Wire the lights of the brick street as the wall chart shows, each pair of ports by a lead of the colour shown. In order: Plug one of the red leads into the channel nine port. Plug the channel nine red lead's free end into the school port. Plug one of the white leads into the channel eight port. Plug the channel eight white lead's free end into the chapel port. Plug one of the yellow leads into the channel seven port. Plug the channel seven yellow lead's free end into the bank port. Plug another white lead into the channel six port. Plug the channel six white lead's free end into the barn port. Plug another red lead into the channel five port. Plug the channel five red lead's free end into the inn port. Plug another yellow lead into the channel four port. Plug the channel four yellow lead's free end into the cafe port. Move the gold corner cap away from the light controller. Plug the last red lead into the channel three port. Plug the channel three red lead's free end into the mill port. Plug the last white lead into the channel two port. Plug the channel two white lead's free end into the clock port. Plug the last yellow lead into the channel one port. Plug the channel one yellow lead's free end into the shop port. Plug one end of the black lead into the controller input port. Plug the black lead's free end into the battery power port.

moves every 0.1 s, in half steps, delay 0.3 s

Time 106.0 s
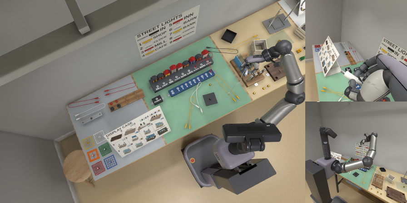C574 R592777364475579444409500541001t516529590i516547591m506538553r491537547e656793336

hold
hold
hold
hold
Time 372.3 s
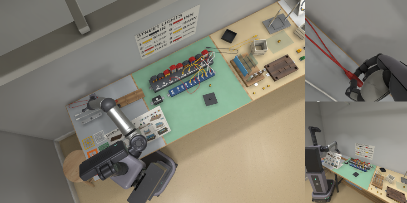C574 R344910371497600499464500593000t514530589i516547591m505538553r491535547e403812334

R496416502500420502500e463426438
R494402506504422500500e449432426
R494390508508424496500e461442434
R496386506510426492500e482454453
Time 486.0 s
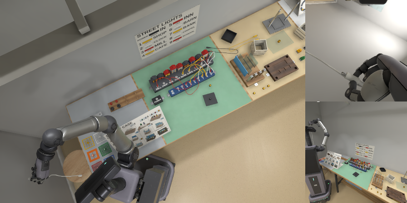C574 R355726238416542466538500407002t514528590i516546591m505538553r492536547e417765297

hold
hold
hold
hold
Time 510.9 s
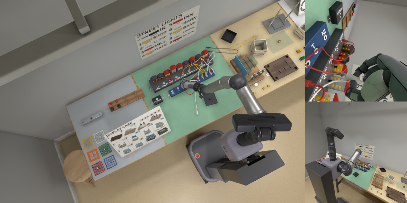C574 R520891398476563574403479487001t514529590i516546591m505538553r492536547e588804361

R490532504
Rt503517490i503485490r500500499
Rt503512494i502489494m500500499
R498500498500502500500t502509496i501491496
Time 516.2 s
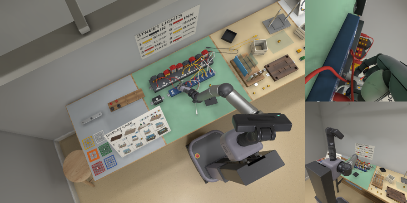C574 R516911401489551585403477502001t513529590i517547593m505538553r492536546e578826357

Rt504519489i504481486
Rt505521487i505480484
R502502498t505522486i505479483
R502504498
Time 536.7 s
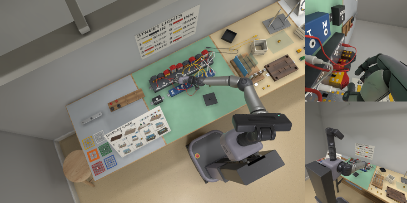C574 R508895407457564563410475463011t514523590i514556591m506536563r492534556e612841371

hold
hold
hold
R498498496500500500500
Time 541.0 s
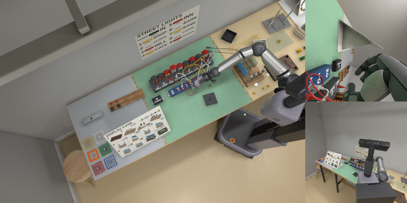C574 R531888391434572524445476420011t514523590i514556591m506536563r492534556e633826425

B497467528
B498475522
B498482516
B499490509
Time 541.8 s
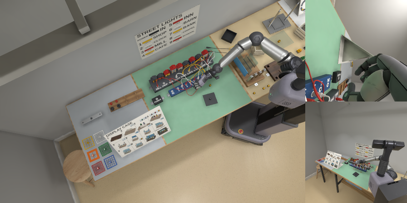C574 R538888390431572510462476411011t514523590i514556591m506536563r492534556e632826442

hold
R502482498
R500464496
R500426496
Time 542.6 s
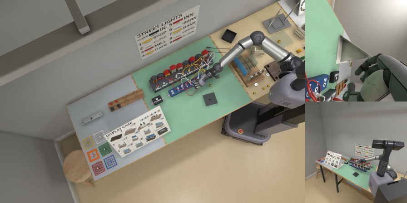C574 R538883390431572510462476411011t514523590i514556591m506536563r492534556e632822441

R564414555493472472500
R581438572494466464500
R590454580494462458500
R596466585496458454500
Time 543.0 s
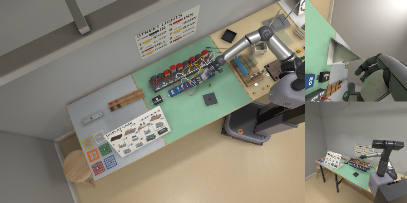C574 R540866392433574508464477410011t514523590i514556591m506536563r492534556e639808441

R598474587498458450500e529496519
R600482587502458450500
R600486587504458450500
R600490587506460448500
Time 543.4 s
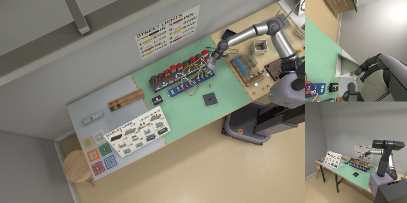C574 R555855405452587492480480404011t514523590i514556591m506536563r492534556e649806449

R598494587506460448500
R598500587510460446500
R598504585512462447500
R598510585514462447500
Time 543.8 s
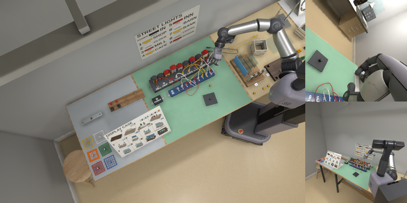C574 R572853419480597486498485401011t514523590i514556591m506536563r492534556e652806450

R596512581516464449500
R583514572516468455500
R569512559516474463500
R558514547513478469500e490500494
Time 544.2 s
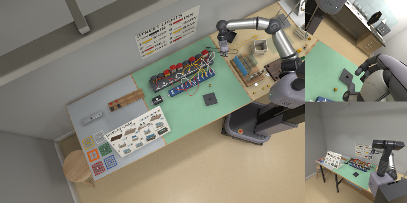C574 R589853434512599491515489402011t514523590i514556591m506536563r492534556e650807450

R558518547513478471500e482474467
R569522557515478469500e477454445
R587524574517480471500e484454451
R602530587517484475500e509470482
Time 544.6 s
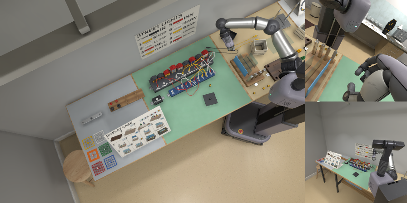C574 R602855446534594503529493405011t514523590i514556591m506536563r492534556e649808450

R614538597515488481500e531486513
R619548602511492486500e546498534
R619554602510496490500
R618560600
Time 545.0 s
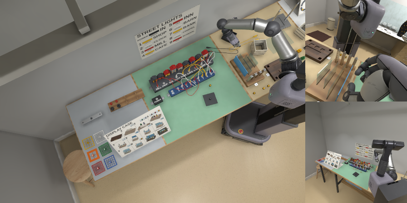C574 R613859455546587514538495408011t514523590i514556591m506536563r492534556e647802443

R616566599506498496500
R616574597506498498500
R612580595
R606588589
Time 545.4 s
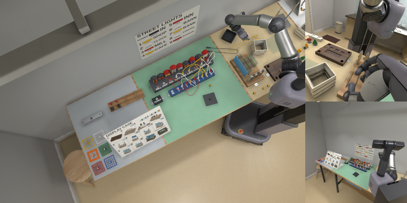C574 R634868475553582522541498409011t514523590i514556591m506536563r492534556e655802450

R594598580
R573614563
R552628544
R529636523
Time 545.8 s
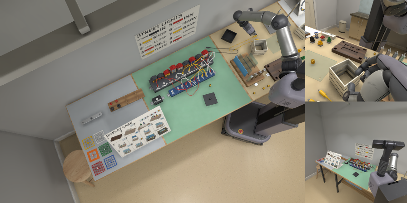C574 R653880491553581524541499409011t514523590i514556591m506536563r492534556e662809458

R516630511
R506604502
R504574498
R502540498
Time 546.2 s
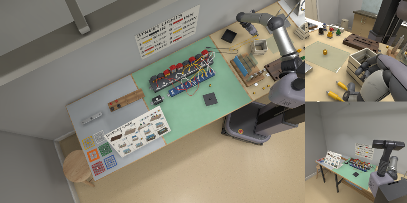C574 R662901501553581524541499409011t514523590i514556591m506536563r492534556e662823463

hold
R500504498
hold
hold
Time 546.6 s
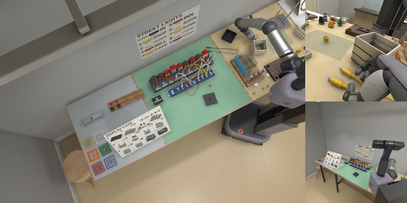C574 R663915501554581524542500409011t514523590i514556591m506536563r492534556e658834464

hold
R506502502
R514508507
R526520511500500498500
R533528514
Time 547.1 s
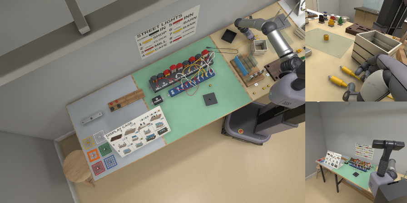C574 R663916501553581524542500409011t514523590i514556591m506536563r492534556e658834464

R531532513
R526532511
R516526505
R510518502
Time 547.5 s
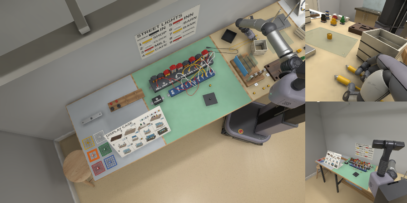C574 R667919503554581524542500409011t514523590i514556591m506536563r492534556e659837465

R506512500502500500500
hold
Rt500504500i500495500
hold
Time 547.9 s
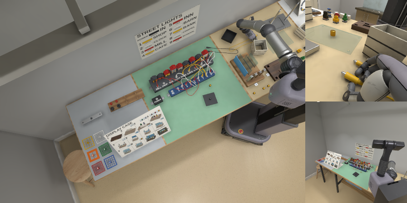C574 R670924504554581524542499409011t514523590i514555591m506536563r491534556e659842465

hold
Rt500503500i501495500
Ri501495500
Rt500498500i501495500
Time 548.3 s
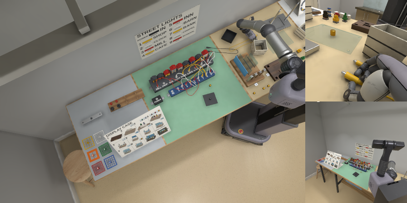C574 R670924504554581524542500409006t515526590i515551592m506536562r491534556e660842465

Rt500502499i500496498r500500499
Rt501512494i502488492m500500498r500500498
Rt503520489i504483487m500500497r500500497
Rt503522487i504482486
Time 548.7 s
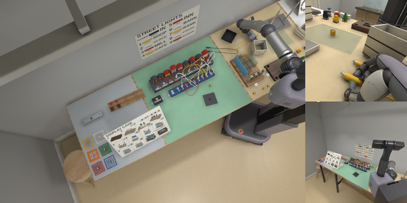C574 R670924504553581524542500409004t515526590i516547592m506536563r491534556e660842465

R502498500i504482486m500500497
R502490500m500500497r500500498
R502474500r500500498
R500454498t503519489i504483488m500500497r500500498
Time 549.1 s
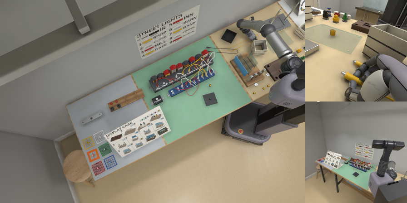C574 R670924504553581524542500409000t515528590i516546591m506537560r491534554e660842465

R500446496t502515492i503486491r500500498
R500452496t501510495i502490494m500500497r500500498
R500468498i502491495r500501498
Rt502509495m500500498r500501498
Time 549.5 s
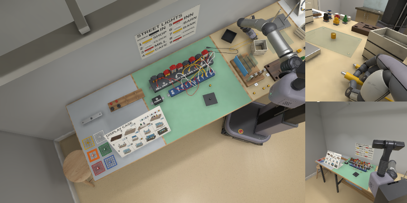C574 R670919505554581525542500409000t514529590i516546591m506537556r491534551e660839465

R500492498m500501498r500501498
hold
hold
Rr500501499
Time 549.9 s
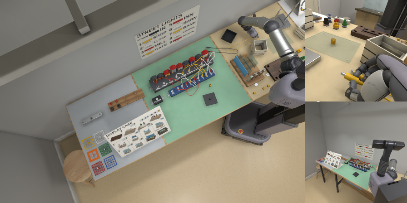C574 R670915505554581525542500409001t514528590i516546591m506537554r491535549e662833466

hold
hold
hold
R498498498
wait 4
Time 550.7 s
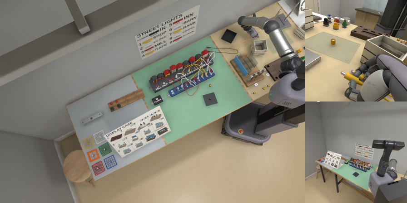C574 R670914505554581525542500409002t515528590i516546591m506538552r491536547e662833466

R498486498498504504500
R494472496496510508500
R488446493493518516500
R480420489493526524500
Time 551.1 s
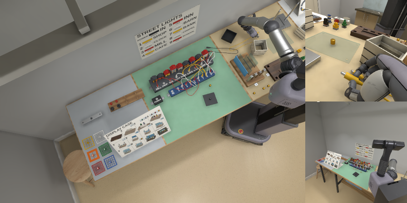C574 R670914505554581525542500409002t515528590i516546591m506538552r491536547e662833465

R467398482491534532500
R455384476490538538500
R439378467490538540500t501512494i502489493
R428378463492534540500t501514493i503487491
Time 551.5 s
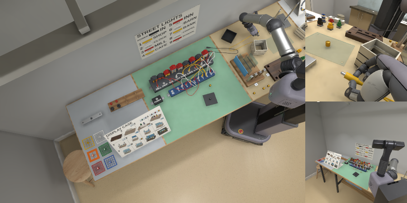C574 R668907504549585518534500406002t515528590i516546591m506538552r491536547e666828466

R418378456494530540500t502516491i503485489
R414378452496528538500t502518490i503483488
R412376450498526536500t503520488i504482486
R412374448500524534500t503521487
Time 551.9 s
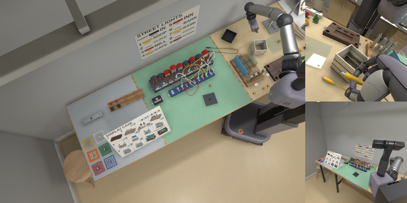C574 R658889499532595505513500401001t514528590i516546591m506538552r491536547e676817465

R412374446500520534500i504481486
R412374446500516536500
R414376446502512538500
R416378446502506542500
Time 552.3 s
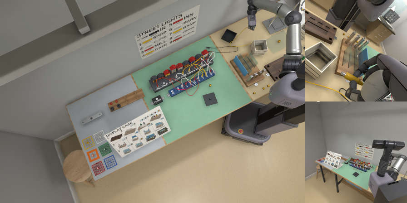C574 R643869491511599500498500400001t514528590i516546591m506538552r491536547e682807461

R420380450504502546500
R426384453504498552500e498444454
R438390461503496554500e477422427
R449396468505496554500e464418414
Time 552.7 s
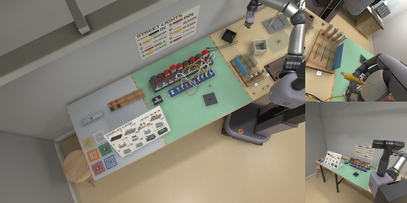C574 R628848483490599501490500400001t514528590i516546591m506538552r491536547e686799457

R465402478506496550500t504517490i504484488e464430416
R481406487506498548500t503512493i502488492m500501499r500501499e469448428
R492410496504498546500t503509495i502491494e477460439
R498414498504500544500e482470449
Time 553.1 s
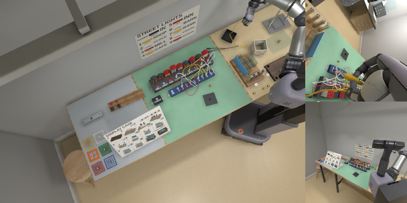C574 R616830476462592502492499400001t513529590i516546591m506538552r491536547e684788447

R496414498504502540500t502510495m500500501e486478459
R490416498504506538500e489484467
R480418499502508534500e491488476
R472422501503512530500e493492482
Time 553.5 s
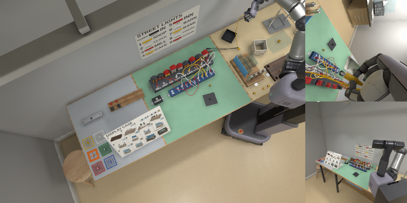C574 R613815475439579504494500400002t515528590i516546591m506539551r491537546e680781436

R466422500503514526500e495494486
R464424500503516524500e497496488
R464428498505516524500e496496490
R468436499505514520500e496496490
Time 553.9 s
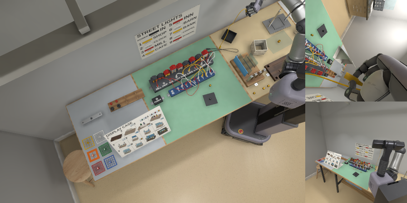C574 R610801475424565508490500401002t515528590i516546591m506538552r491537546e678778431

R474452499503510516500
R482466499501508512500
hold
R496490498
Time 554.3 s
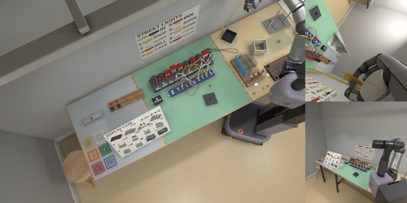C574 R604788475418554516481500402002t515528590i516546591m506538552r491537546e677777429

hold
hold
hold
hold
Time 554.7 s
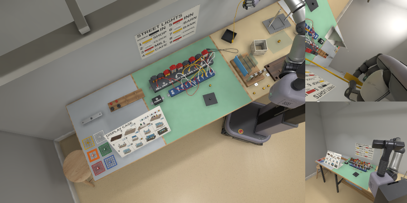C574 R602784476415550519478499403002t515528590i516546591m506538552r491537546e677777428

hold
hold
hold
hold
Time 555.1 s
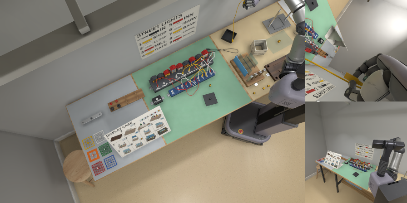C574 R602784476415550519477499403002t515528590i516546591m506538552r491537546e677777428

hold
hold
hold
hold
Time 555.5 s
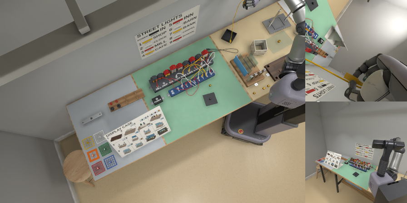C574 R602784476415550519477499403002t515528590i516546591m506538552r491537546e677777428

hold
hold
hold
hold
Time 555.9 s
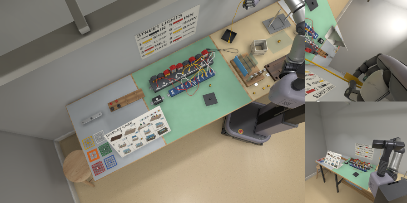C574 R602784476415550519477499403002t515528590i516546591m506538552r491537546e677777428

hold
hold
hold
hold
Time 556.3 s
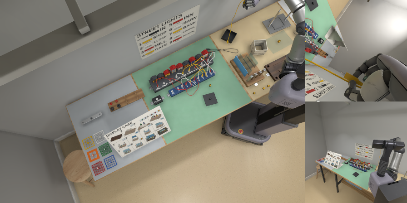C574 R602784476415550519477499403002t515528590i516546591m506538552r491537546e677777428

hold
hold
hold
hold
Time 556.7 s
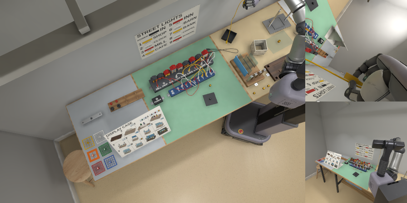C574 R602784476415550519477499403002t515528590i516546591m506538552r491537546e677777428

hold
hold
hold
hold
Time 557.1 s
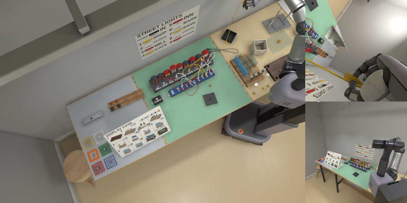C574 R602784476415550519477499403002t515528590i516546591m506538552r491537546e677777428

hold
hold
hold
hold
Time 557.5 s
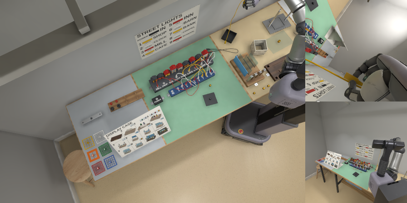C574 R602784476415550519477499403002t515528590i516546591m506538552r491537546e677777428

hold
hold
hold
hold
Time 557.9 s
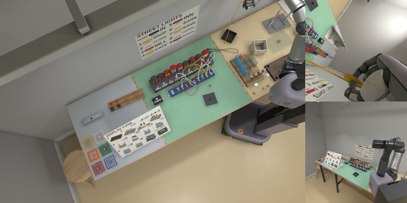C574 R602784476415550519477499403002t515528590i516546591m506538552r491537546e677777428

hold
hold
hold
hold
